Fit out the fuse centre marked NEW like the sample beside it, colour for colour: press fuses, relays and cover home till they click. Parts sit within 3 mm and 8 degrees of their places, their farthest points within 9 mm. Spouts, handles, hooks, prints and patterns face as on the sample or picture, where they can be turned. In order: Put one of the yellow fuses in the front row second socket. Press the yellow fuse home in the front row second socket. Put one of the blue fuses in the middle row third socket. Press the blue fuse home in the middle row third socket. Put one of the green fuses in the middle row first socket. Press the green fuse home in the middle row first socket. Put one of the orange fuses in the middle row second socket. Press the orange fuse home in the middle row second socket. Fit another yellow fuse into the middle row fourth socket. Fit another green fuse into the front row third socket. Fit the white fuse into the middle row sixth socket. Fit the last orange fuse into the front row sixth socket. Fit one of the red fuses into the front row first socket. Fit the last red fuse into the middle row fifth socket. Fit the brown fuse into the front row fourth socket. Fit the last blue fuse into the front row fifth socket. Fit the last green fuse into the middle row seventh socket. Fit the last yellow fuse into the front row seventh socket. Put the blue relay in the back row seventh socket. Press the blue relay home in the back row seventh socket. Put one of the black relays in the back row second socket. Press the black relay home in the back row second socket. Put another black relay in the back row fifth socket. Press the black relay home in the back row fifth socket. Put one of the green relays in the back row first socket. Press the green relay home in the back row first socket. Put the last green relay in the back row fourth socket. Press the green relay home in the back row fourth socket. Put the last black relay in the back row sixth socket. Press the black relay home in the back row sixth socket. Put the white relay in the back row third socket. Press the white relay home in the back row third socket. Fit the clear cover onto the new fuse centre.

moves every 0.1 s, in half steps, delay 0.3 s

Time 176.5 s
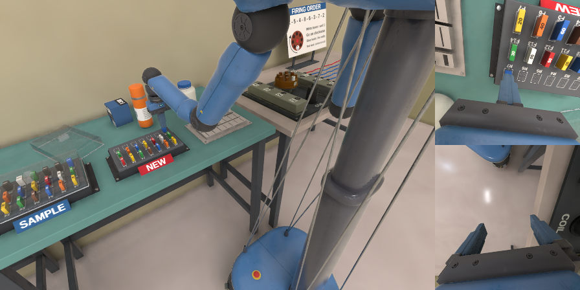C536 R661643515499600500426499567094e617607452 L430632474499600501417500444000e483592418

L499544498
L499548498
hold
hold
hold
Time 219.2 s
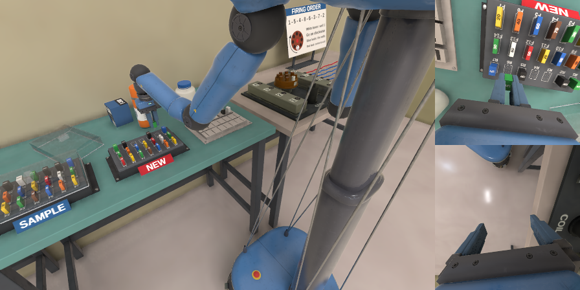C536 R660642515499600500426500567094e617607452 L419627468501600500417501443015e477589417

L484526489
L495526496
L499520498
L500510500
hold
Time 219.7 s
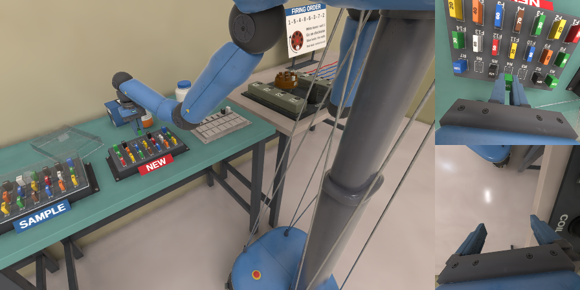C536 R660642515500600500426500567094e617607452 L406631459500600500417500444015e471587414

hold
hold
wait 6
L502506499
L503512498
L503516498
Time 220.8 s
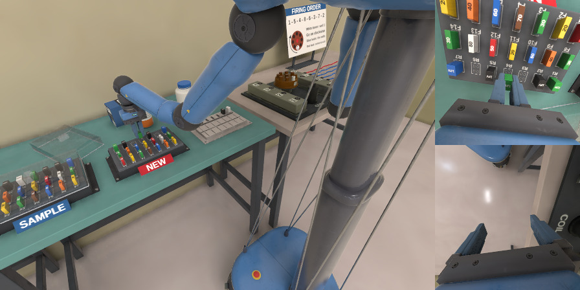C536 R660642515500600500426500567094e617607452 L406633459500600500417500444015e471587413

L502518499
L500518500
L500518500
L500518500
hold
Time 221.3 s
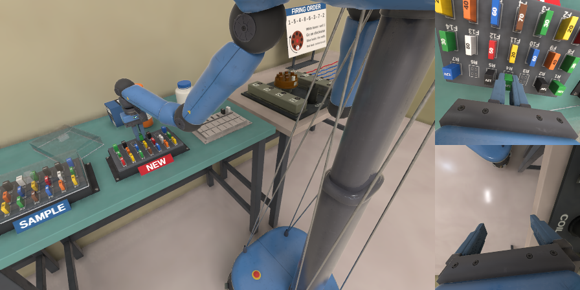C536 R660642515499600500426500567094e617607452 L406636458499600500417500444015e472588413

hold
L500508500
L502502499499500498510
hold
hold
